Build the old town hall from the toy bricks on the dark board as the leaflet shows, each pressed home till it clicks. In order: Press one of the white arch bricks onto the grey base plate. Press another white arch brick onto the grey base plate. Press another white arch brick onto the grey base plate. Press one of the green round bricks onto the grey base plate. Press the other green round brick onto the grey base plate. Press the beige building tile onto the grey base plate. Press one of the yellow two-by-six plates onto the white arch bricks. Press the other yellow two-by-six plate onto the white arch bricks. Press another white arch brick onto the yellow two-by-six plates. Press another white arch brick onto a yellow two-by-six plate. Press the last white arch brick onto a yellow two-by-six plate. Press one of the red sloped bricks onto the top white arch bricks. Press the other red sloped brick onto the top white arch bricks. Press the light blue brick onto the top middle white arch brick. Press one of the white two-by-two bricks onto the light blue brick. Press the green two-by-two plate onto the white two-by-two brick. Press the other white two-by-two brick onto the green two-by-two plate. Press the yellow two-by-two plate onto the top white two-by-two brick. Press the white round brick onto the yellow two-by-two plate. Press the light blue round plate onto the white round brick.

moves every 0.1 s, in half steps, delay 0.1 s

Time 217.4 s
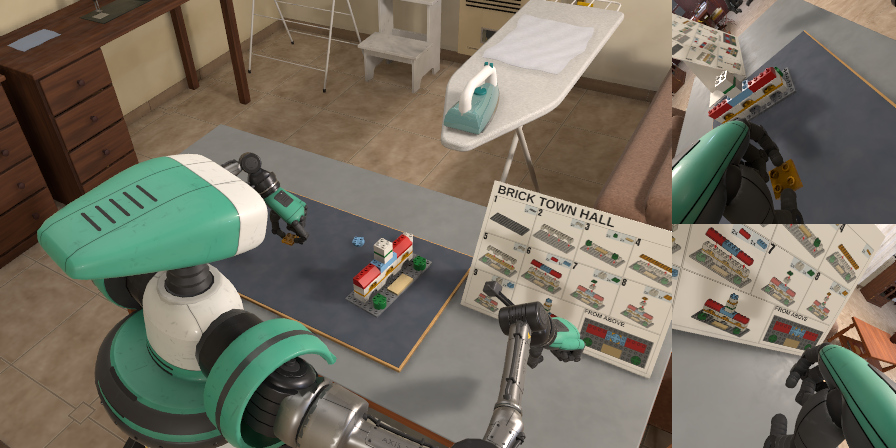C540 R580761453500600500588500547019t517523606i517570608m506543574r490540566l479539560e525707363 L449765557499600500412499547015t517475607i517433608m506456563r490459557l478459552e355728536

L592464465501434498500
L592466465501434498500
L594468466501434498500r499498499
L595470464501434498500
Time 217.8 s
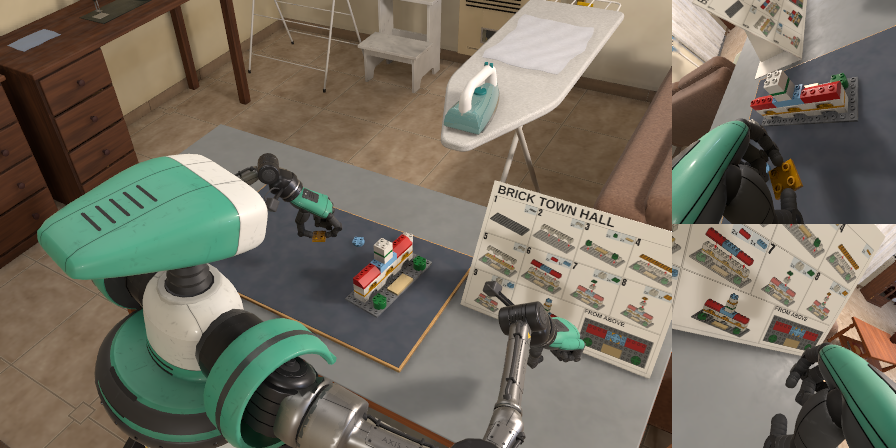C540 R580761453500600500588500547019t517523606i517570608m506543574r490540566l479539560e525707363 L468757550498600499400498502016t517475607i517433608m506455563r490458556l478458551e363732538

L597472465503432497500
L596472467502432499500
L594474466502434499500
L587482468502438499500
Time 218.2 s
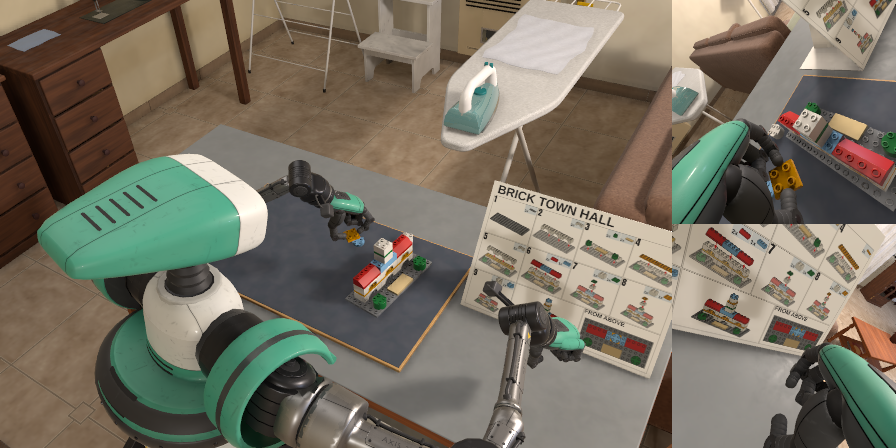C540 R580761453500600500588500547019t517523606i517570608m506543574r490540566l479539560e525707363 L488752543500600498411499455016t517475607i517433608m506455563r490457555l478458551e385738538

L576490471502444499500
L555500477502460501500
L536510486502474501500
L516510495
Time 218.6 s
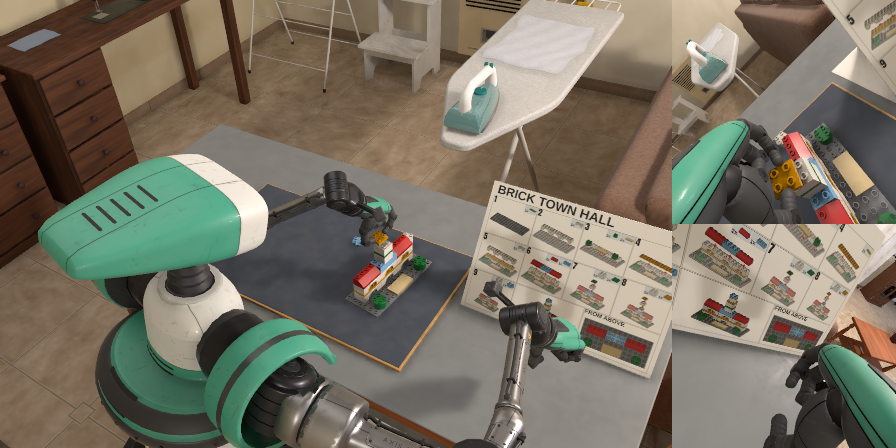C540 R580761453500600500588500547019t517523606i517570608m506543574r490540566l479539560e525707363 L502750538500600499432499427016t517475607i517433608m506455563r490457555l478458551e407740533

L505504497
hold
hold
L499504504488498490500
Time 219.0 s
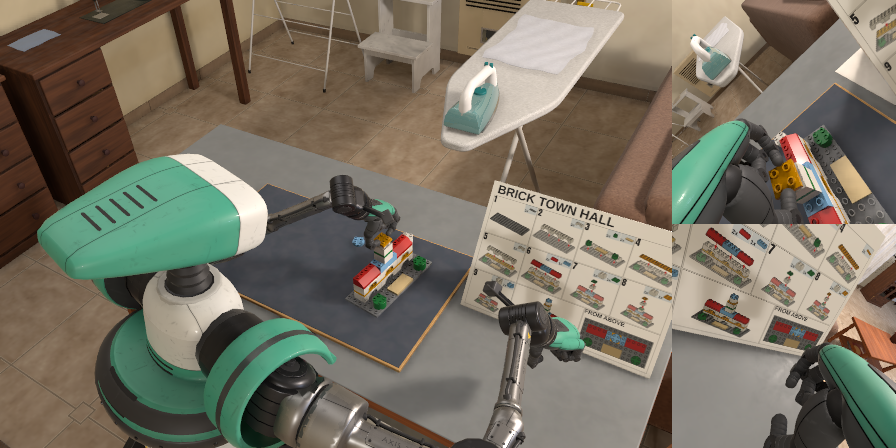C540 R580761453500600500588500547019t517523606i517570608m506543574r490540566l479539560e525707363 L503751537500600499434500425016t517475607i517433608m506455563r490457555l478458551e410740532

L498508506477496485500
L496510505481498488500
L498508501
L500506500
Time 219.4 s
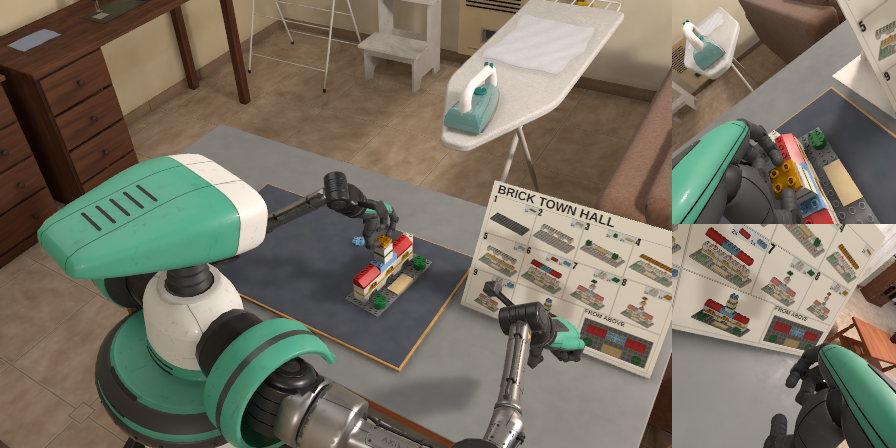C540 R580761453500600500588500547019t517523606i517570608m506543574r490540566l479539560e525707363 L503753538508599488435496424016t517475607i517433608m506455563r490457555l478458551e407742531

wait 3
L500500500t500496498i501505498
L500498500t500499499i500502499
L500488500t500501500i500499500
L500480500502500501500t500502500
